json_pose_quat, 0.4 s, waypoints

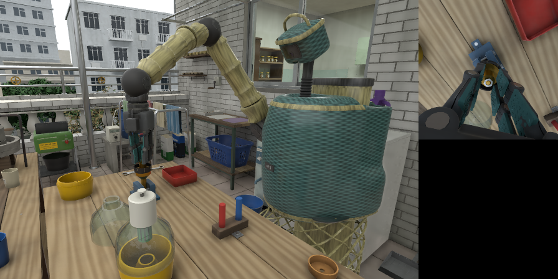R 700 0 143, -1 0 -100, -82 57 1, 22. Camera 776 768 390, -36 -90 -25, -93 37 0
{"arm": {"position": [0.700, 0.000, 0.143], "rotation": [0.003, 0.465, -0.885, -0.003], "gripper": 0.022}}

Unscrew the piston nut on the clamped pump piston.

{"arm": {"position": [0.700, 0.001, 0.143], "rotation": [0.003, 0.468, -0.884, -0.003], "gripper": 0.003}}
